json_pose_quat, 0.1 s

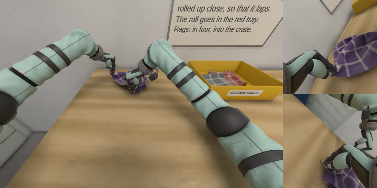R 665 40 28, 0 2 -100, 26 96 2, 0, tips 13 35 105, 18 40 105, 4 40 106. L 783 151 64, 9 -5 -99, -90 42 -10, 0, tips 9 -33 104, 17 -37 103, 4 -40 105. Base. Head 0 18. Camera 290 1 321, 76 0 -65, 0 -100 0
{"right": {"position": [0.665, 0.040, 0.028], "rotation": [0.001, 0.134, 0.991, 0.009], "gripper": 0.000, "thumb": [0.013, 0.035, 0.105], "index": [0.018, 0.040, 0.105], "middle": [0.004, 0.040, 0.106]}, "left": {"position": [0.783, 0.151, 0.064], "rotation": [0.026, -0.537, 0.842, -0.045], "gripper": 0.000, "thumb": [0.009, -0.033, 0.104], "index": [0.017, -0.037, 0.103], "middle": [0.004, -0.040, 0.105]}, "base": [0.000, 0.000, 0.000], "head": [0.001, 0.314]}

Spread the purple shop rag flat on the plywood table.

{"right": {"position": [0.664, 0.040, 0.040], "thumb": [0.017, 0.066, 0.089], "index": [0.015, 0.023, 0.096], "middle": [0.004, 0.029, 0.099]}, "left": {"position": [0.782, 0.151, 0.064], "rotation": [0.027, -0.536, 0.843, -0.045], "thumb": [0.016, -0.061, 0.090], "index": [0.016, -0.023, 0.095], "middle": [0.004, -0.030, 0.099]}, "head": [0.001, 0.316]}
